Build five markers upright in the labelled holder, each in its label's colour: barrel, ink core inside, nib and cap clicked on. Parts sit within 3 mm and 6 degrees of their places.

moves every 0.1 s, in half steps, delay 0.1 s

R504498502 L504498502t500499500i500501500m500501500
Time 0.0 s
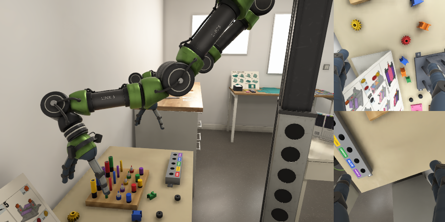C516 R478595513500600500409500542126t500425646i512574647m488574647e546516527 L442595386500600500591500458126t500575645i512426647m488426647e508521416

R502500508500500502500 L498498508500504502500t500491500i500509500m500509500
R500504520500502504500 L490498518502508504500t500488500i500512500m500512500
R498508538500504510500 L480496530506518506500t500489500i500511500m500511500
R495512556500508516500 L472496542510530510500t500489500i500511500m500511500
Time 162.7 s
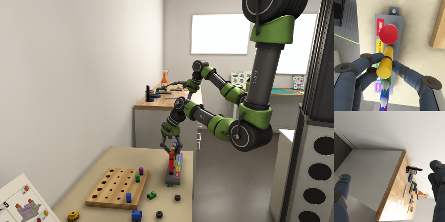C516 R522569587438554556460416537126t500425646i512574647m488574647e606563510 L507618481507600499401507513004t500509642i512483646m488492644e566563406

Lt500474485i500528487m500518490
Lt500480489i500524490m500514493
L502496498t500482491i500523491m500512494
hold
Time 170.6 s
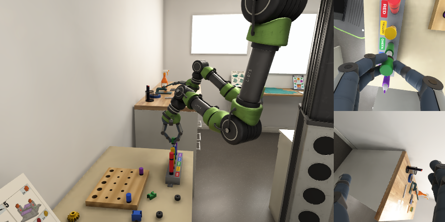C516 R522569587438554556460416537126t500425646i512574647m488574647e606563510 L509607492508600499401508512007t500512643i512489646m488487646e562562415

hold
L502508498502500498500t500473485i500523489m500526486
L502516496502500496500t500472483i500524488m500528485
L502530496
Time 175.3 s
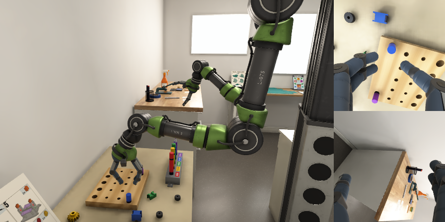C516 R521569587438554556460416537126t500425646i512574647m488574647e606563510 L464623425507600501400507494037t500527645i512474646m488473647e561563403

hold
hold
hold
hold
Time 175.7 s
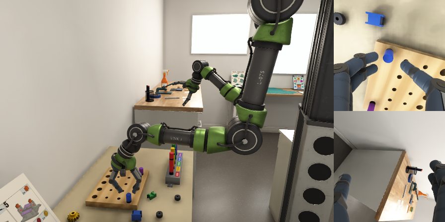C516 R521569587438554556460416537126t500425646i512574647m488574647e606563510 L463628425506600501400506494037t500527645i512474646m488473647e561563403

L504522498t500496500i500504500m500504500
L504544498t500489500i500512500m500512500
L504554498500500502500t500489500
L502546498t500489500i500511500m500512500
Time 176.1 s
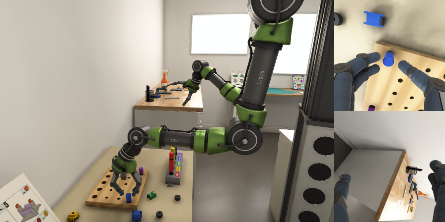C516 R521569587438554556460416537126t500425646i512574647m488574647e606563510 L464634425506600501400506494020t500519645i512482647m488481647e560563403

L502530500t500494498i500505498m500505498
Lt500498500i500503500m500503500
Lt500494497i500505498m500505498
Lt500484494i500513496m500512496
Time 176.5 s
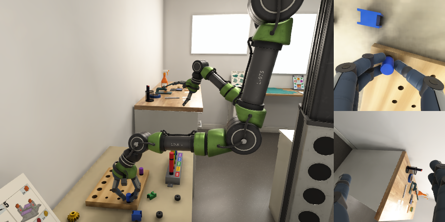C516 R522569587438554556460416537126t500425646i512574647m488574647e606563510 L464637425506600501400506494011t500515645i512486646m488486646e560563403

Lt500475487i500520491m500519491
Lt500476487i500520491m500519491
Li500521491
Lt500478488
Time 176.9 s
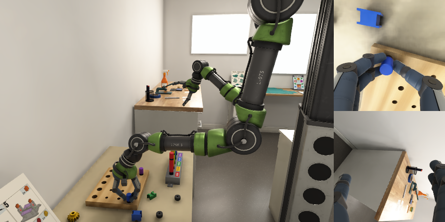C516 R521569587438554556460416537126t500425646i512574647m488574647e606563510 L464637425506600501400506494007t500512643i512486646m488488645e560563403

L502486498
L502462500i500522490
L504430506
L512400516
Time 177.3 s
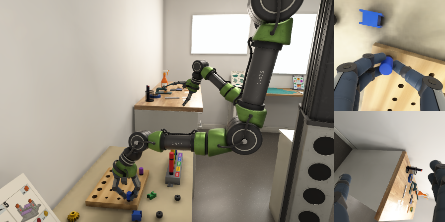C516 R521569587438554556460416537126t500425646i512574647m488574647e606563510 L464633425506600501400506494007t500512643i512486646m488488645e561563403

L522386532
L533384552500502500500
L543398570500506498500
L553414587500508498500
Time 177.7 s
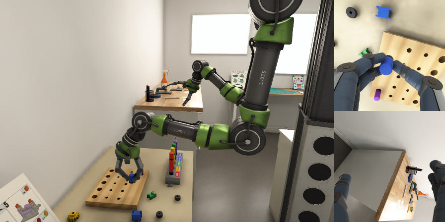C516 R522569587438554556460416537126t500425646i512574647m488574647e606563510 L468615432505600500400505495007t500512643i512486646m488488645e564563403

L559432599500508498500
L565450607500508498500
L569464613500510498500
L571476615500510498500
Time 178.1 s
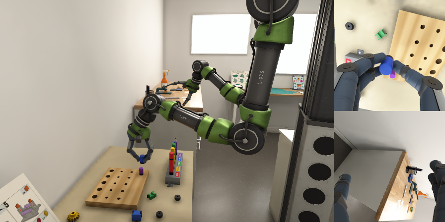C516 R521569587438554556460416537126t500425646i512574647m488574647e606563510 L478605449506600500400506500007t500512643i512486646m488488645e565563404

L571484617500510498500
L571492617500510498500
L571498617502510498500
L571500617502510498500t500479489i500523489
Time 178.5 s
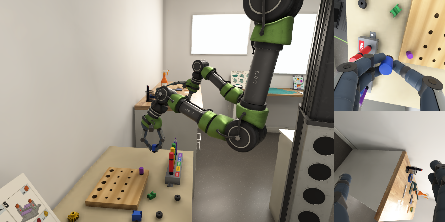C516 R521569587438554556460416537126t500425646i512574647m488574647e606563510 L488603466506600499400506505007t500512643i512486646m488488645e563563406

L573502617502508498500
L573502619502508498500
L571506615500508498500
L569508613500508498500
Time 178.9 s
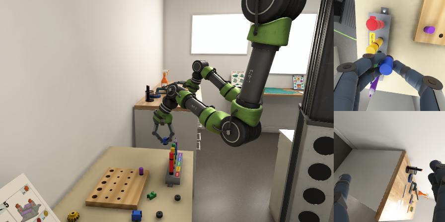C516 R522569587438554556460416537126t500425646i512574647m488574647e606563510 L501604488507600499401507510007t500512643i512486646m488488645e560562415

L561514599
L549518581502504498500
L533518552
L520510528
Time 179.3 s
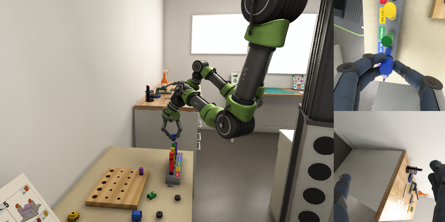C516 R522569588438554556460416537126t500425646i512574647m488574647e606563510 L510607503508600498401508513007t500512643i512486646m488488645e559560424

hold
hold
hold
hold
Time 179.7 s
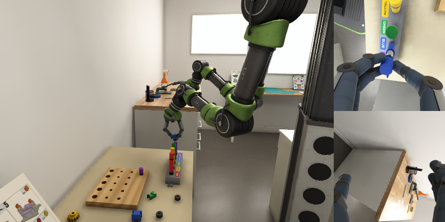C516 R522569587438554556460416537126t500425646i512574647m488574647e606563510 L511608505508600499401508513007t500512643i512486646m488488645e559560424

L498506498496500498500t500476487i500526486m500521490
L496516496494500496500t500473484i500529484m500524488
L496528496t500472484
L498538496m500524488
L500544496
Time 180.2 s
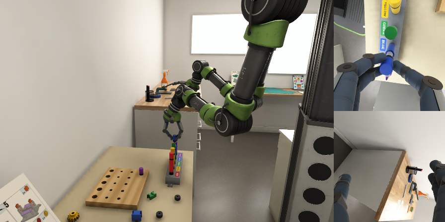C516 R522569587438554556460416537126t500425646i512574647m488574647e606563510 L510611504510599496401510513007t500512643i512487646m488489645e558560426

L502548496
L502546498
L502540498
L502538494
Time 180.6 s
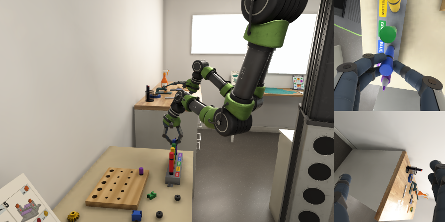C516 R522568587438554556460416537126t500425646i512574647m488574647e606562510 L510616505510599497401510513006t500511643i512487646m488489645e558559426

L502532492t500471482i500527487m500524488
L502516492
L504502492
L504500492
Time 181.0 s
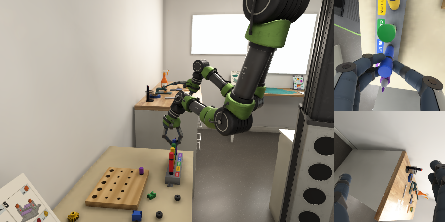C516 R522569587438554556460416537126t500425646i512574647m488574647e606563510 L510617505510599497401510513006t500510642i512485646m488489645e558559426

hold
hold
hold
hold
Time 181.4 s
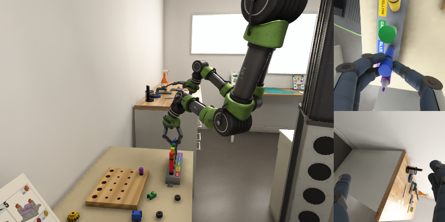C516 R521569587438554556460416537126t500425646i512574647m488574647e606563510 L510617505510599497401510513006t500510642i512485646m488489645e558560426

hold
hold
L500502496t500485493i500515494m500513495
L500500496t500501500i500501500m500501500
Lt500501500i500499500m500499500
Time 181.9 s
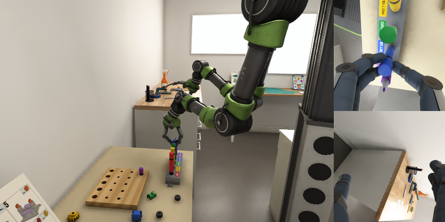C516 R522569587438554556460416537126t500425646i512574647m488574647e606563510 L510616505510599496401510513008t500512643i512485646m488488645e558560426

L502496496t500502500i500497500m500498500
L502472496t500502500i500496500m500496500
L500444496t500509501i500492500m500490501
L488412488t500514502i500490500m500486501
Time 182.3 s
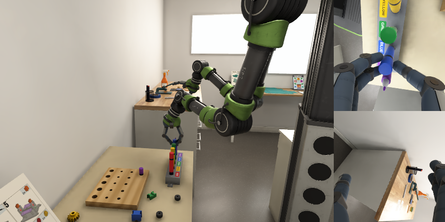C516 R521569587438554556460416537126t500425646i512574647m488574647e606563510 L510613504510599496401510513016t500516643i512480647m488484646e558560425

L472398474t500511502i500493500m500489501
L445416449m500494500
L417448427500498502500
L397478411502498502500t500501500
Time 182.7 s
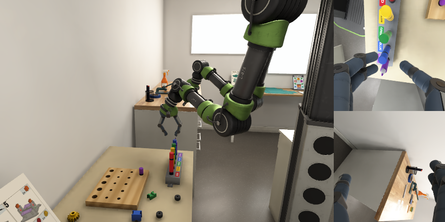C516 R522569588438554556460416537126t500425646i512574647m488574647e606563510 L503599498510599497401510513036t500526645i512473647m488474646e556560424

L387494405502498504500t500501500
L387510405
L391528407502498504500
L403558415
